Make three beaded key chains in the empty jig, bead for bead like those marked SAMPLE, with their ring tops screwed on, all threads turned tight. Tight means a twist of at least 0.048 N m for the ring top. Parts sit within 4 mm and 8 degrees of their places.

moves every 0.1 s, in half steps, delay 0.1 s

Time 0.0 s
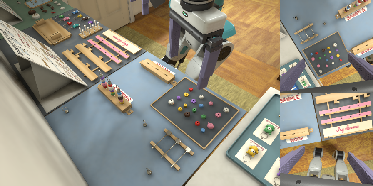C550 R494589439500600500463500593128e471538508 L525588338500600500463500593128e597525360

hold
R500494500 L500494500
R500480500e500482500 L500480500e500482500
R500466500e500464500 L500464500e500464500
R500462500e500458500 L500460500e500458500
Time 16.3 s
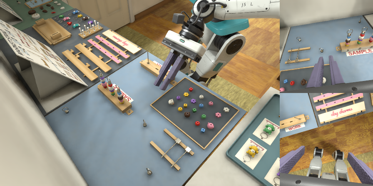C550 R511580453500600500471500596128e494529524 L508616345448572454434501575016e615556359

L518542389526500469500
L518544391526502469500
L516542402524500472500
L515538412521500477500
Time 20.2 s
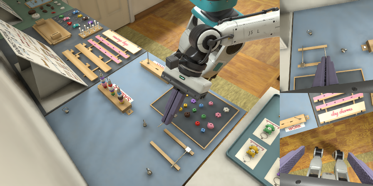C550 R511580453500600500471500596128e494529524 L510625326459583462433501575001e612559359

L491480615473502533500
L493482610473502535500
L492484600471502535500
L491486586471502535500
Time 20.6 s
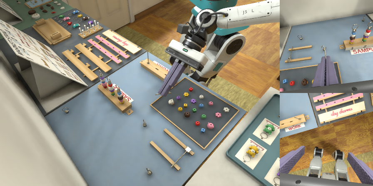C550 R511580453500600500471500596128e494529524 L509622348442563448434501575001e616555359

L491488576470500538500
L494490573470500538500e483604522
L495492575469500536500e483610533
L497494575467500536500e482614547
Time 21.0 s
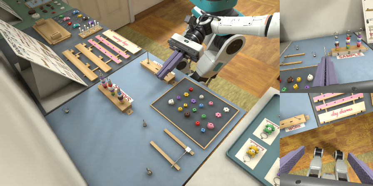C550 R511580453500600500471500596128e494529524 L508619365428532438434500575001e614573362

L499498576467500536500
L499498578469500536500
L499496576469500534500
L500498570470500531500
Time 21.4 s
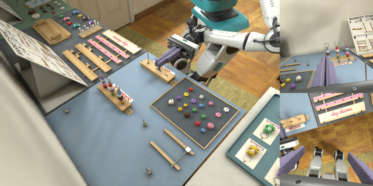C550 R511580453500600500471500596128e494529524 L508619382425497434434499575001e610597374

L501504557475500526500
L500512537485500516500
L500516518494502508500
L499510506
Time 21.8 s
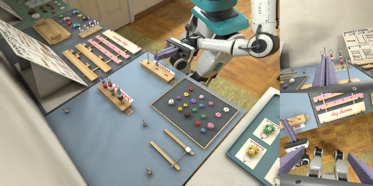C550 R511580453500600500471500596128e494529524 L508620393427475436434500575001e606609385

L500502502
hold
hold
L500504498
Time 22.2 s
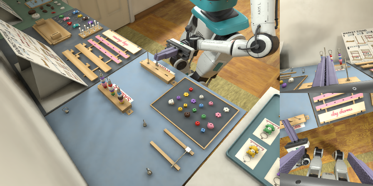C550 R511580453500600500471500596128e494529524 L508621394427474437435500576001e606610386

L500508498
L500510500
L500510500502498498500
L500510500
